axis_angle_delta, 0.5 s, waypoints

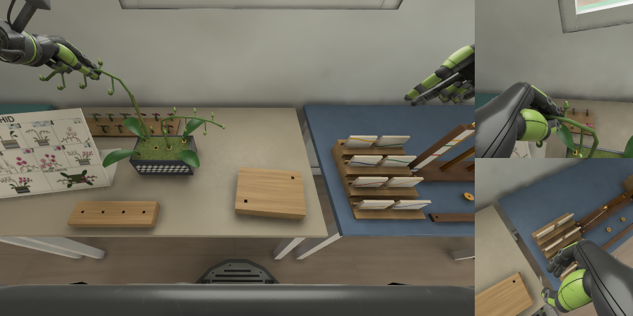R 431 -365 435, -2 55 -83, 44 -74 -50, 25, tips 15 27 124, 23 67 125, 6 67 125, -10 40 66, -21 39 60. L 559 373 406, 28 -31 -91, -86 -50 -10, 0, tips 15 -44 125, 24 -53 125, 6 -52 125, -10 -42 59, -22 -41 54. Base. Head 0 54. Camera 95 0 683, 58 0 -81, 0 -100 0

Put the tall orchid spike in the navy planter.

right position: 0.0 0.0 0.0; gripper: 2.5; thumb: 0.0 0.0 -0.1; index: 0.0 0.0 0.0; middle: 0.0 -0.1 0.0; ring: 0.0 0.0 0.0; little: 0.0 0.0 -0.1
left position: 0.0 0.0 -3.5; thumb: 0.0 -0.8 -0.3; index: -0.1 0.4 -0.1; middle: 0.0 0.4 -0.2; ring: 0.0 -0.1 -0.2; little: 0.1 -0.1 -0.1
base: 0.0 0.0 0.0
